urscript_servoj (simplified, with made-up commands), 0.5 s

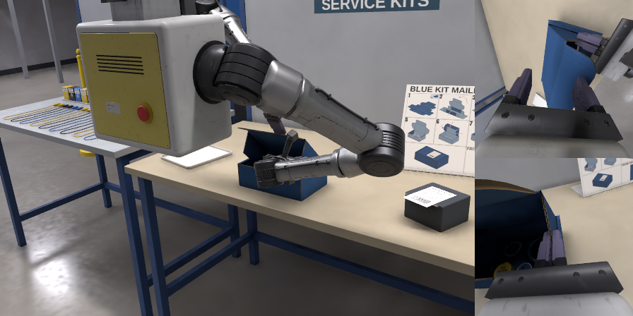R joints 53 33 -110 119 -38 -96 107, 438 -106 913, 99 1 -16, 0 -100 -1, 2. L joints 111 0 -120 116 67 -69 34, 432 -55 1042, 51 1 -86, -86 -1 -51, 70. Torso joints 398. Base. Camera -694 -838 1416, 71 62 -33, 64 -77 -7
right: servoj([0.9175, 0.5792, -1.9202, 2.0845, -0.6633, -1.6751, 1.8674])
right: rq_move(249)
left: servoj([1.9346, 0.0058, -2.0941, 2.0259, 1.1711, -1.1998, 0.5857])
left: rq_move(64)
set_torso([0.398])
set_base([0.000, 0.000, 0.0000])

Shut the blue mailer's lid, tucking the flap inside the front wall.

right: servoj([0.9196, 0.5825, -1.9150, 2.0931, -0.6422, -1.6695, 1.8650])
right: rq_move(254)
left: servoj([1.8378, -0.0557, -2.2007, 1.9979, 0.9793, -1.2135, 0.7156])
left: rq_move(63)
